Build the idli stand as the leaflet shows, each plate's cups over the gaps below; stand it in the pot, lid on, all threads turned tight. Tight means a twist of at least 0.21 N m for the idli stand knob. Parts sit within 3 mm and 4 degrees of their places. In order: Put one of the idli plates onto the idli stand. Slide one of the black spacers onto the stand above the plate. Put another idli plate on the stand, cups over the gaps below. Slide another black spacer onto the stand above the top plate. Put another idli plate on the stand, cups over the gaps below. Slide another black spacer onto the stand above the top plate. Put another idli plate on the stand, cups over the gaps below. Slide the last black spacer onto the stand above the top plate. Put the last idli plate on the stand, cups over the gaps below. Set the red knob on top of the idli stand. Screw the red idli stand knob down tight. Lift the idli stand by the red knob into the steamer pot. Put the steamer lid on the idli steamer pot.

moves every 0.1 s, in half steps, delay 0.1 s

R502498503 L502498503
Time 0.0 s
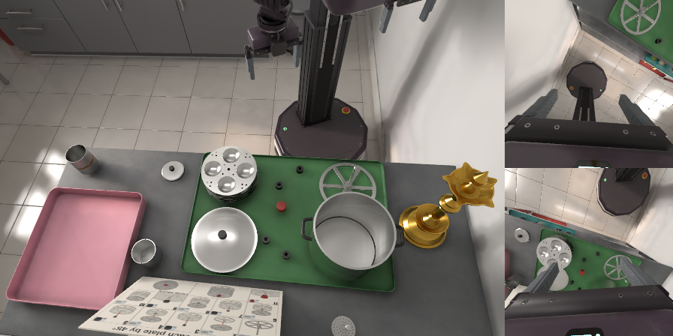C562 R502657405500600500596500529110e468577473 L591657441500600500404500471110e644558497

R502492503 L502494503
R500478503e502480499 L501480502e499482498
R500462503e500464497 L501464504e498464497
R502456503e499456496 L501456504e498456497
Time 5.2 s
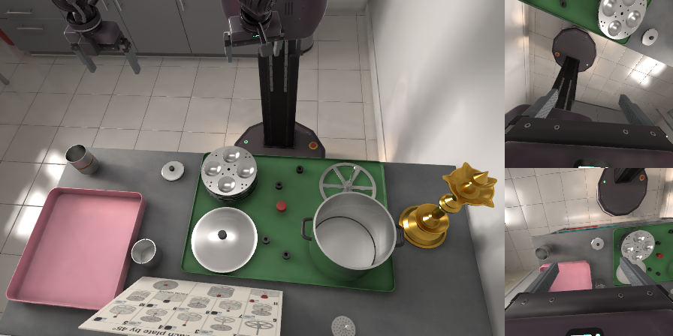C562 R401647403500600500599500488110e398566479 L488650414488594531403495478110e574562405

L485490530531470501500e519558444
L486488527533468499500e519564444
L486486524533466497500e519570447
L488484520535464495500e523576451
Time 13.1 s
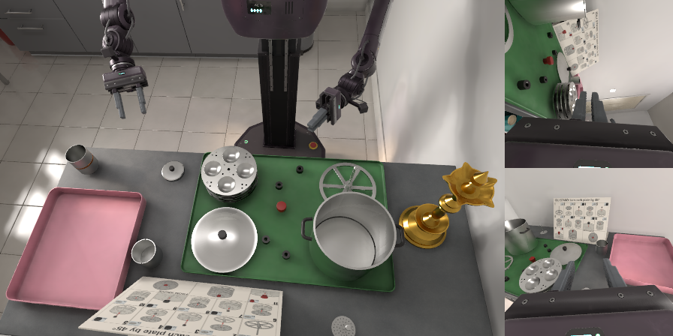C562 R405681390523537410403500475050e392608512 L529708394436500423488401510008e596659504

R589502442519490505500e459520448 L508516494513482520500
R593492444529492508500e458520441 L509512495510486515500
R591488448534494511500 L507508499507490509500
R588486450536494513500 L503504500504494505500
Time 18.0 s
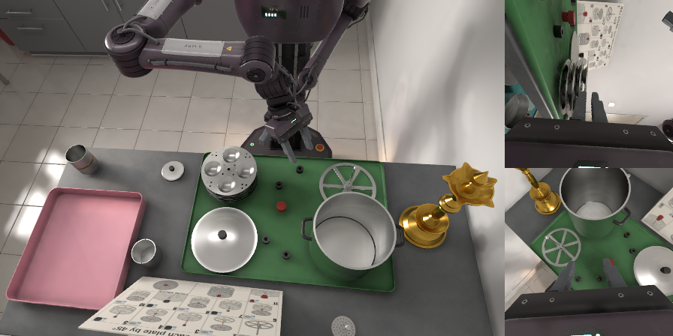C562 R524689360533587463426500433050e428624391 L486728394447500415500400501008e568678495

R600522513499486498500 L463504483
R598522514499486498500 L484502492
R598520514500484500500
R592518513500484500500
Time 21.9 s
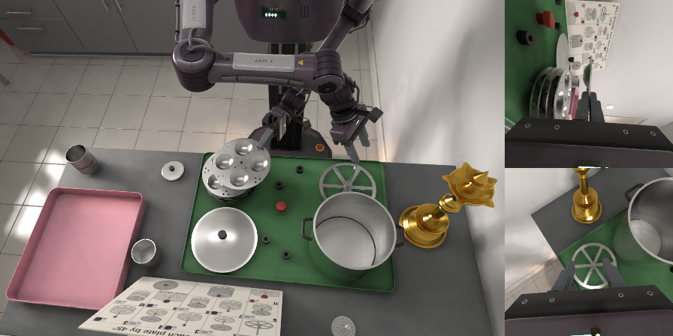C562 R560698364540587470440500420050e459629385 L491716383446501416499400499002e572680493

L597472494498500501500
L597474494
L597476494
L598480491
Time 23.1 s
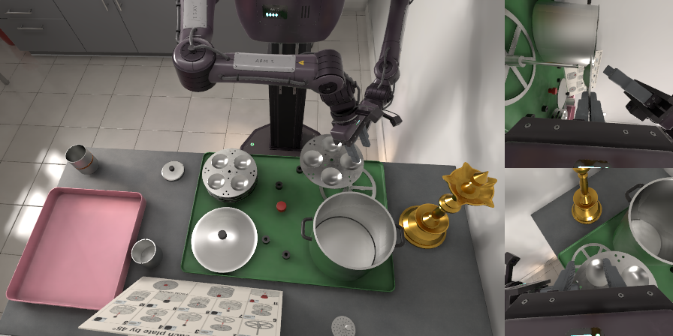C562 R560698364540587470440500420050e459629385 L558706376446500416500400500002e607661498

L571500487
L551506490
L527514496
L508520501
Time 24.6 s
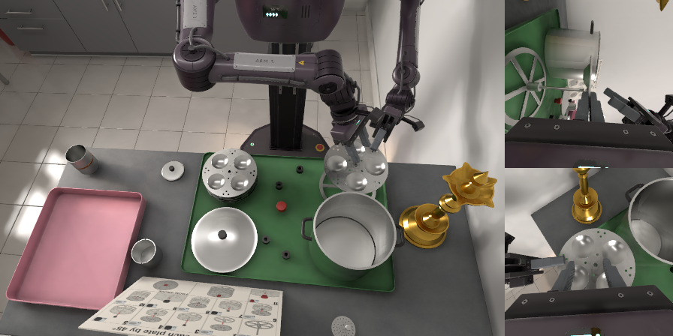C562 R560698364540587470440500420050e458629385 L572710373446500416500400500002e611661495

R482498487499502498495 L502500503500498500500
R464496470499504498500 L505504506
R444494455499506498500 L502508506
R431492445498508497500 L498510504
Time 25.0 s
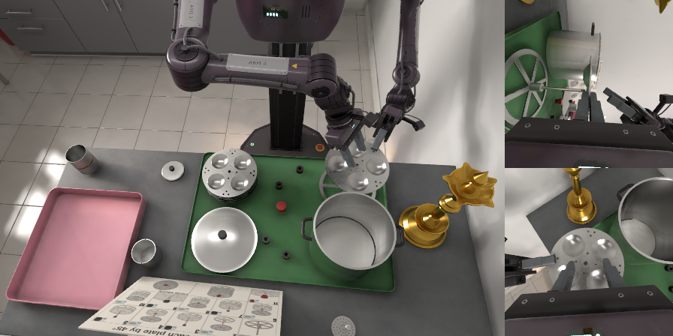C562 R553697358540586469438500422050e452628386 L573712374447500415500400500002e611661495

R425492437498510497500 L497510502
R423492436499510498500 L498510501
R422492434499510498500
R422492434498510497500 L498500501
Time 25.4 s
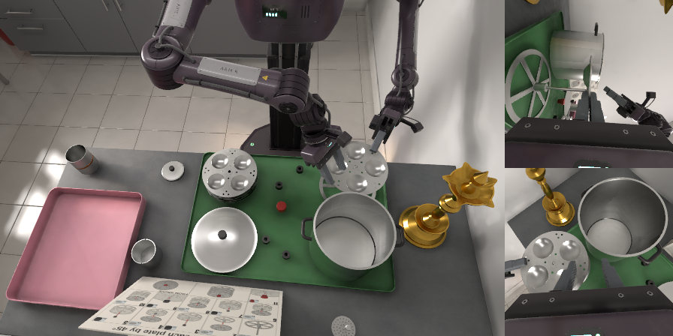C562 R537696343539585465432500426045e439627388 L573714374447500415500400500002e611662494

R421490433496510498500
R420492436497510500500
R420496436499510498500
R422502434498510497500
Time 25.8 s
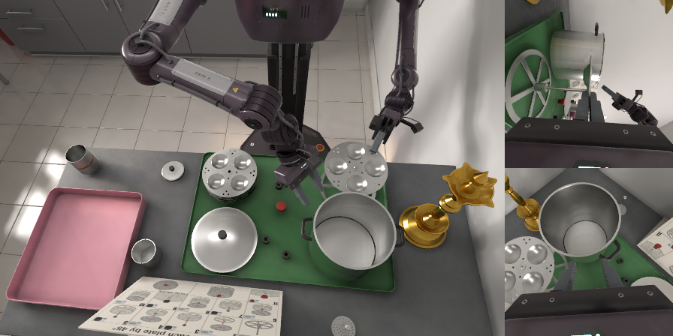C562 R522695330537584461428500431045e431626390 L573714374447500415500400500002e611662494

R426518436498510497500
R433538441499510498500
R446562451497508500500
R464582465497504500500
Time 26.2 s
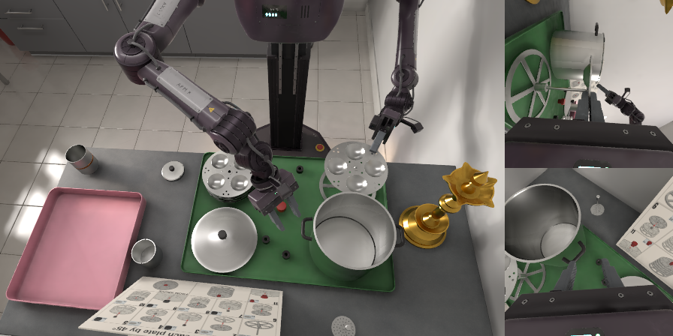C562 R505703314535583457422500437045e426630393 L573714374447500415500400500002e611662494

R482594481
R494598492
R500594497
R502584499
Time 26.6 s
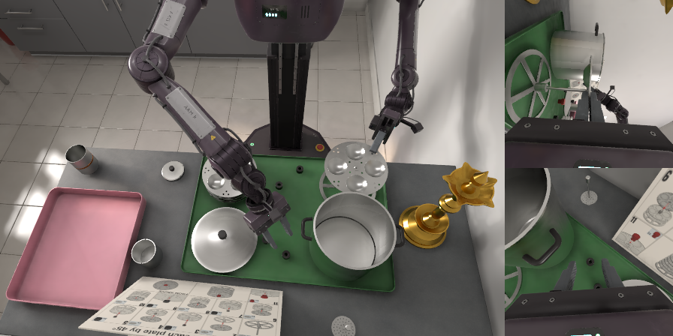C562 R503722311535583457422500437045e430637393 L573714374447500415500400500002e611662494

R503564500
R501542502
R498520501
hold
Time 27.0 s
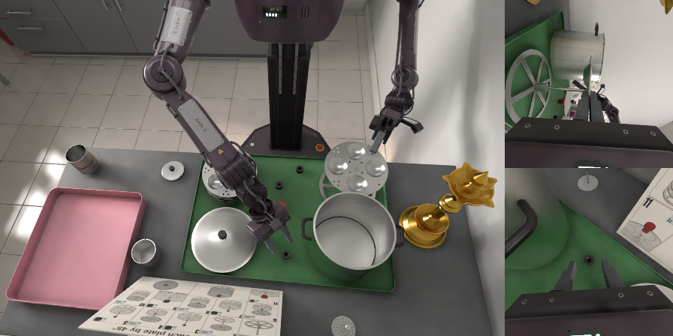C562 R504735310535583456422500437045e435645393 L573714374447500415500400500002e611662494

hold
hold
R502508499500502500500 L500516503
R503518498 L500534503
R505522496 L498548501
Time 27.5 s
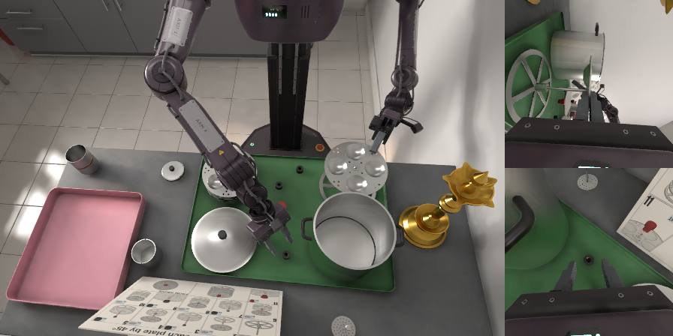C562 R504736310535583456422500438045e436646393 L573715374447500415500400500002e611663494

R505520496 L498554501
R503520498 L498558501
R503520498 L497558502
R502518496 L497552502
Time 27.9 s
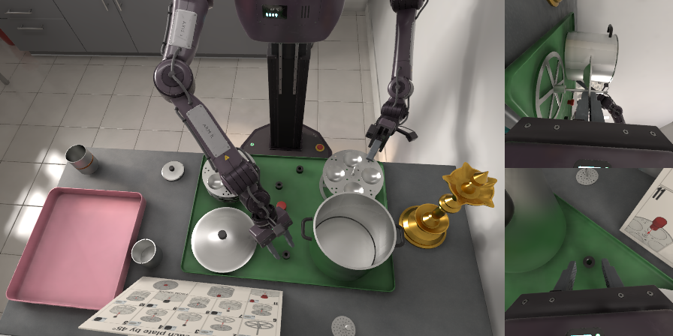C562 R505741308535583456422500438045e441648393 L573728374447500415500400500002e609669489

R503514498 L498546504
R503514498 L500534503
R503512498 L498520501
L498508501
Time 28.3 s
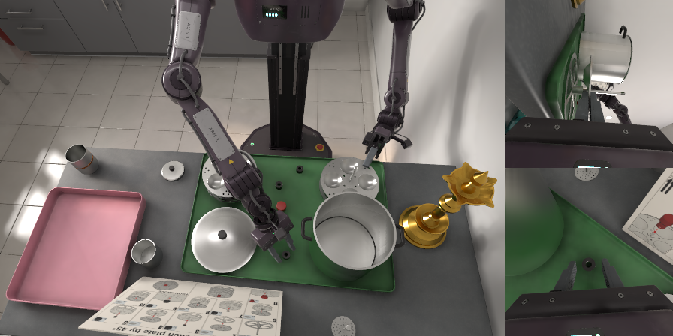C562 R506746307535583456422500438045e446651393 L573739374447500415500400500002e607674483

R498500501
hold
R498498504500500500467 L500498503500500500510
L498498501500500500509
L498498501
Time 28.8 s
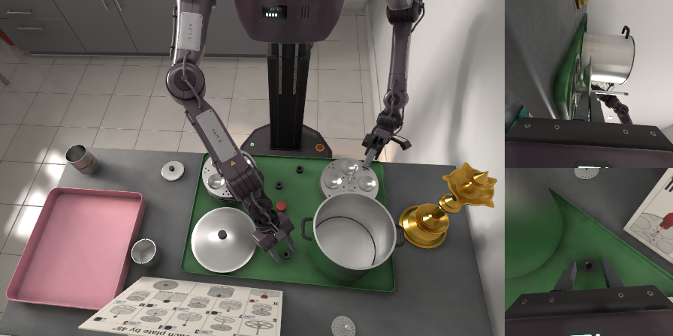C562 R506746307535583456422500438045e447651393 L573739374447501415500400499002e607674483

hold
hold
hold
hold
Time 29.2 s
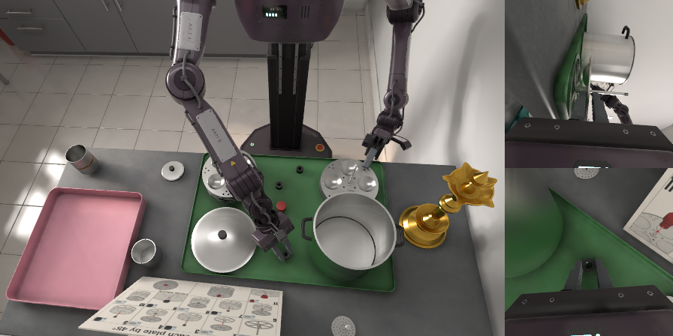C562 R506746307535583456422500438023e447651393 L573739374447500415500400500011e607674483

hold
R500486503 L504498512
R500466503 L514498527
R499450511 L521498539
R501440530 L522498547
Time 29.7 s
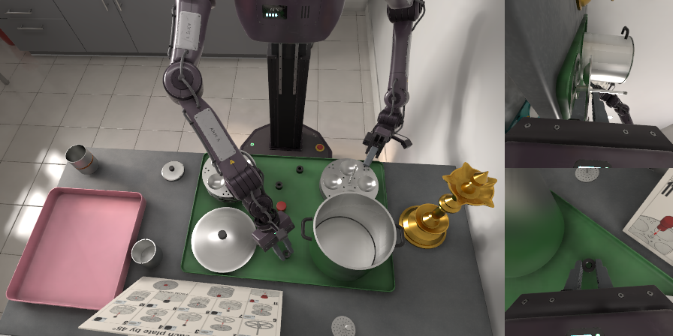C562 R506742307534583456421500438022e442648392 L575739378447500415500400500011e608672485

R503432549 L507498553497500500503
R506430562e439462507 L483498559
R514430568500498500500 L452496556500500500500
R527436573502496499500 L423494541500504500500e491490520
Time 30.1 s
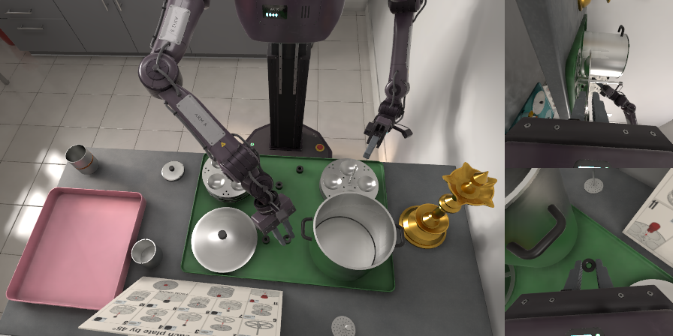C562 R507729316534583456421500438023e431642394 L576739388447500415500400500011e608668490

R543444570502492499500 L404492528500506500503e487498510
R558456566500488500500 L397492521500506500503e482506509
R570466562500486500500 L395492520500504500503e478510507
R577474559500486500500 L397490518500504500503
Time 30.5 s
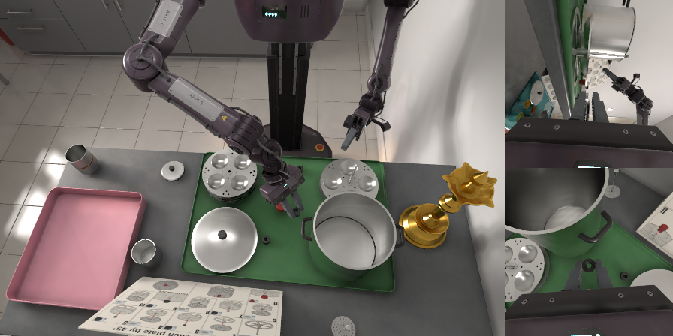C562 R516717331537583458425500434022e426637394 L556738395444500417500400500011e605668494

R580476556500486500500 L397490518500506500503
R582478558501484502500 L397492518500506500495
R580476556500484500500 L397492518500506500500
R580478556500484500500 L395490520500506500500
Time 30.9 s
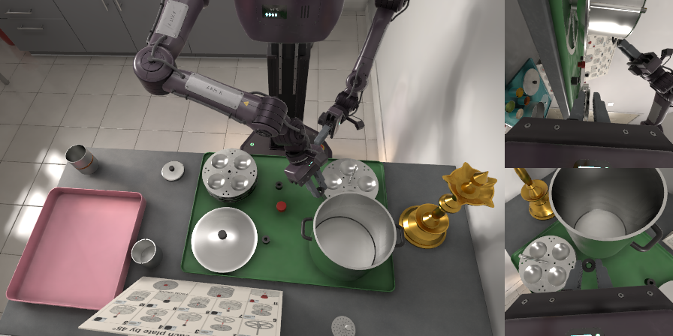C562 R536711345542583463434500425022e437637390 L530736398441500419500400500014e597672495

R578478556500484500500 L397490518500506500500
R576478554500484500500 L398492520502506499500
R567482549502486499500 L398492520502508499500
R554490539502490499500 L395492520500508500500
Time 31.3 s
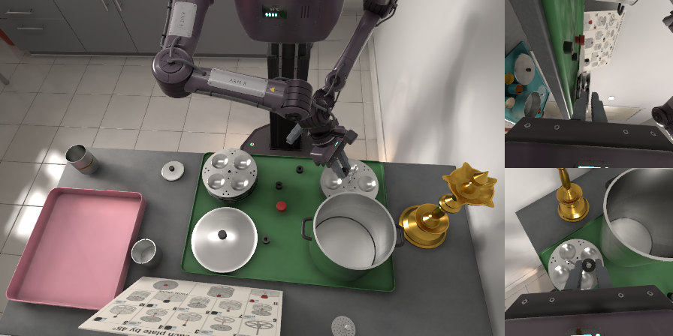C562 R553706357546583469444500417022e449636387 L508734402438500422500400500008e588676494

R533504525500494500500 L396492517500506500500
R514518512 L395492512500504500500
R502520506499498498500 L401494497500504500500
L413496477
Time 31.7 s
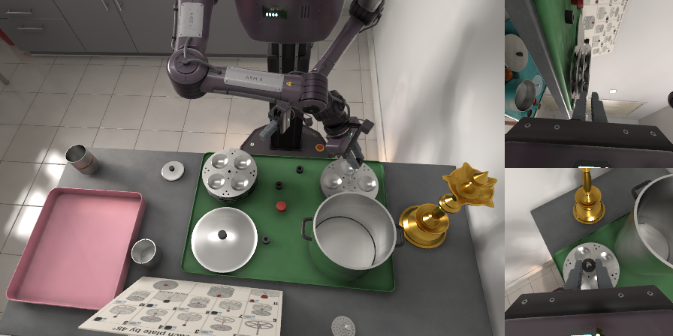C562 R560708361547583471447500415022e453637387 L488733404435499424500400500008e579679492

L432496470
L453498473
L475500484
L491500495
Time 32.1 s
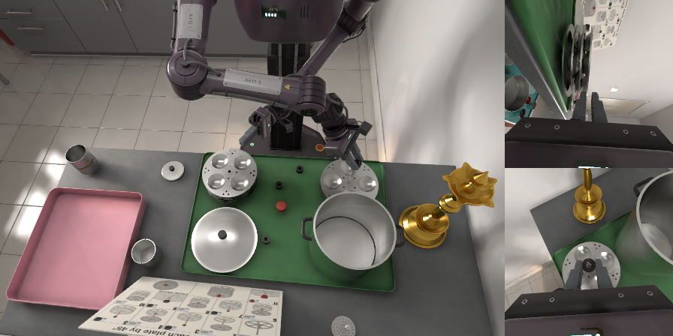C562 R559709362548583471448500415022e453638387 L471732398434500425500400500008e568684486

hold
hold
hold
R500500500
hold
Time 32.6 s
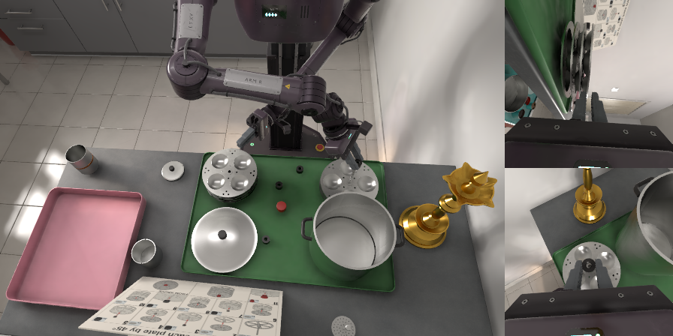C562 R560709362548583471448500415022e453638387 L471732398434500425500400500008e568684486

L503500500
hold
hold
R500498503
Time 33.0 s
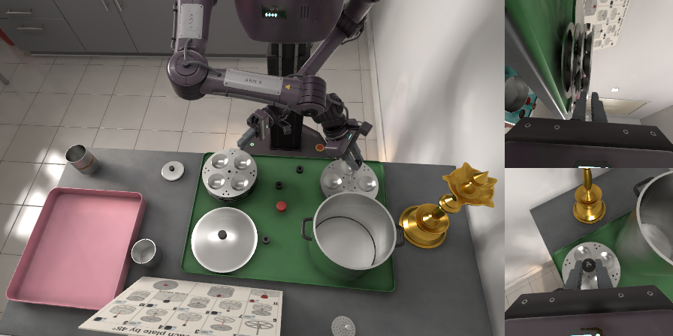C562 R560709361548583471448500415022e453638387 L471732397434500425500400500008e568684486

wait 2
R500506503 L495498497499502498500
R501514502 L491498492
R501520502 L490500490
R501524502 L491500492
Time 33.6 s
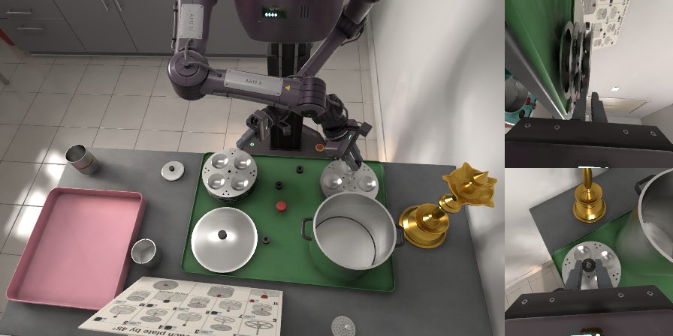C562 R560712361548583471448500415022e453639388 L470732396433500425500400500008e567685484

R500536503 L491498492
R500552503 L490498490
R501564502 L490498490
R500564500 L491498492
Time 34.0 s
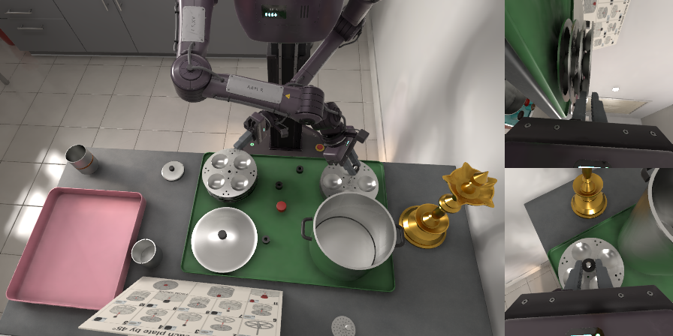C562 R560721362548583471448500415022e454644389 L468732394433500425500400500008e565686482

R500560503 L492500493
R500556503 L492500493
R500542503 L492498493
R500526503 L493498495
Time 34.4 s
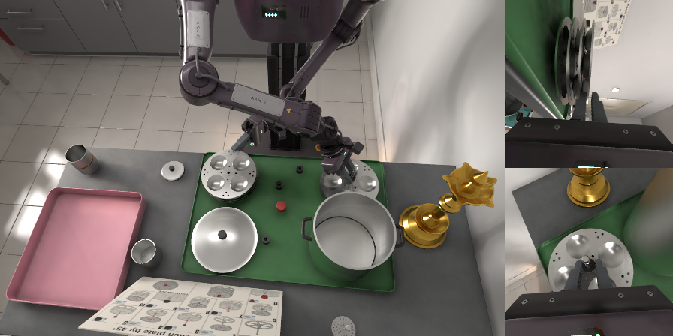C562 R560735362548583471448500415022e456650391 L466732392433500425500400500008e563687481

R498512501
L500500500
hold
R501498502500500500514 L500498503500500500492
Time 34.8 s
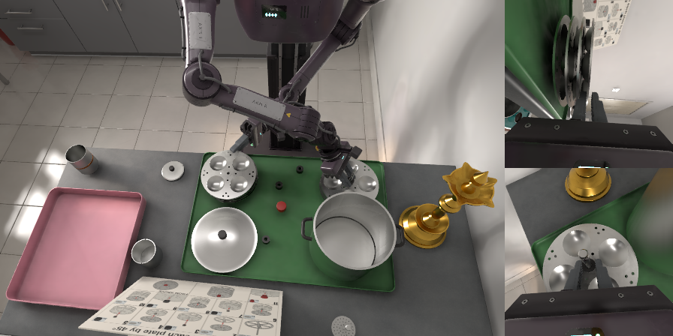C562 R560737362548583471448500415022e457650392 L465732391433500425500400500008e563687480

L500498503
hold
R498498501
hold
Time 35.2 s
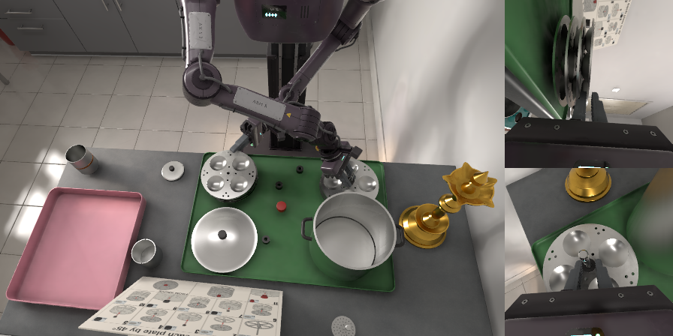C562 R560737362548583471448500415027e457650392 L465732391433500425500400500008e563687480

hold
R500496503 L500496500
R495480507 L501480502
R489458509500500500514 L502462503
